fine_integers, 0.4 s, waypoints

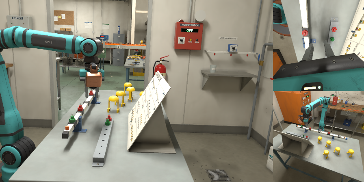R 490 -14 160, -1 0 -100, 90 44 -1, 36. Camera 865 -1007 446, -16 96 -24, 98 17 4
48976,-1389,15998,-16618,-26625,84,3554

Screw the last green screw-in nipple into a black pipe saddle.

52560,-1793,14559,-3222,-31232,74,3553
